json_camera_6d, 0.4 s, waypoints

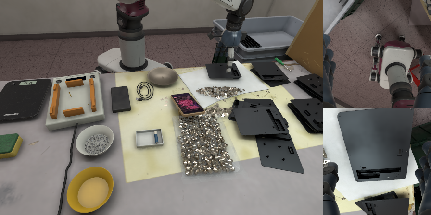R 290 -213 813, 4 70 71, 2 -71 70, 126, tips 0 -72 146, 23 73 147, 0 73 147, -23 69 147. L 331 -585 821, -4 70 72, -57 57 -59, 126, tips 0 76 145, 23 -74 147, 0 -74 147, -23 -74 147. Camera 489, 4 -70 -72
{"right": {"position": [0.290, -0.213, 0.813], "rotation": [-0.999, 0.009, 0.042, 0.023, -0.714, 0.700], "gripper": 0.126, "thumb": [0.000, -0.072, 0.146], "index": [0.023, 0.073, 0.147], "middle": [0.000, 0.073, 0.147], "ring": [-0.023, 0.069, 0.147]}, "left": {"position": [0.331, -0.585, 0.821], "rotation": [0.823, 0.427, -0.375, -0.567, 0.575, -0.590], "gripper": 0.126, "thumb": [0.000, 0.076, 0.145], "index": [0.023, -0.074, 0.147], "middle": [0.000, -0.074, 0.147], "ring": [-0.023, -0.074, 0.147]}}

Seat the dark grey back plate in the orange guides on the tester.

{"right": {"position": [0.294, -0.214, 0.816], "rotation": [-0.999, 0.017, 0.041, 0.016, -0.713, 0.701], "gripper": 0.126, "thumb": [0.000, -0.076, 0.145], "index": [0.023, 0.074, 0.147], "middle": [0.000, 0.074, 0.147], "ring": [-0.023, 0.074, 0.146]}, "left": {"position": [0.331, -0.586, 0.821], "rotation": [0.823, 0.427, -0.375, -0.567, 0.574, -0.590], "gripper": 0.126, "thumb": [0.000, 0.076, 0.145], "index": [0.023, -0.074, 0.147], "middle": [0.000, -0.074, 0.147], "ring": [-0.023, -0.074, 0.147]}}
